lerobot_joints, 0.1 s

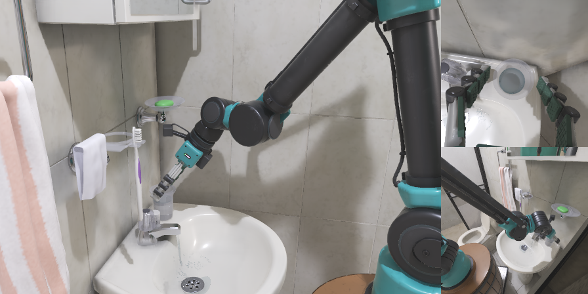R joints -17 16 140 17 58 -30, 777 197 860, 44 39 -81, 67 -75 0, 82. Camera -57 587 1288, 78 -53 -33, -56 -83 1
{"j1.pos": -16.9, "j2.pos": 15.5, "j3.pos": 139.8, "j4.pos": 16.8, "j5.pos": 57.6, "j6.pos": -29.9, "grip.pos": 71}

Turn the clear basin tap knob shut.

{"j1.pos": -16.9, "j2.pos": 15.5, "j3.pos": 139.8, "j4.pos": 16.8, "j5.pos": 57.6, "j6.pos": -29.9, "grip.pos": 71}
